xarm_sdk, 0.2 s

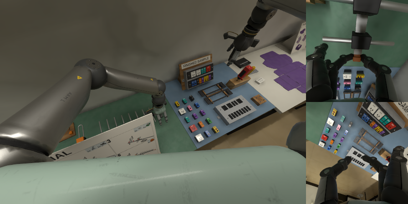R 631 -480 415, 0 0 -100, 86 -51 0, 27, tips 0 -23 145, 23 93 137, 0 21 146, -23 102 129. L 478 -71 110, 9 -5 -99, 93 37 6, 13, tips 0 16 144, 23 -77 145, 0 -14 145, -23 -78 145. Base. Camera 125 -9 847, 52 -3 -85, -7 -100 0
right.set_servo_cartesian([631.2, -480.0, 414.8, 179.9, 0.1, 59.6])
right.set_gripper_position(180)
right.move_thumb(0.0, -23.0, 144.6)
right.move_index(23.0, 92.8, 137.3)
right.move_middle(0.0, 21.4, 146.5)
right.move_ring(-23.0, 102.2, 129.3)
left.set_servo_cartesian([477.8, -70.8, 110.0, 176.3, 4.5, 111.4])
left.set_gripper_position(85)
left.move_thumb(0.0, 15.9, 144.0)
left.move_index(23.0, -77.5, 145.3)
left.move_middle(0.0, -14.4, 145.5)
left.move_ring(-23.0, -77.7, 145.2)
base.move(0.0, 0.0, 0.0)

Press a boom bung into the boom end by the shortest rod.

right.set_servo_cartesian([631.2, -479.7, 414.7, 179.9, 0.2, 59.6])
right.set_gripper_position(181)
right.move_thumb(0.0, -23.1, 144.5)
right.move_index(23.0, 97.4, 133.1)
right.move_middle(0.0, 21.3, 146.5)
right.move_ring(-23.0, 102.3, 129.2)
left.set_servo_cartesian([478.2, -69.7, 111.0, 176.3, 4.3, 111.4])
left.set_gripper_position(0)
left.move_thumb(0.0, -16.5, 124.4)
left.move_index(23.0, -77.9, 145.6)
left.move_middle(0.0, 32.6, 109.6)
left.move_ring(-23.0, -77.0, 145.0)
base.move(0.0, 0.1, 0.0)
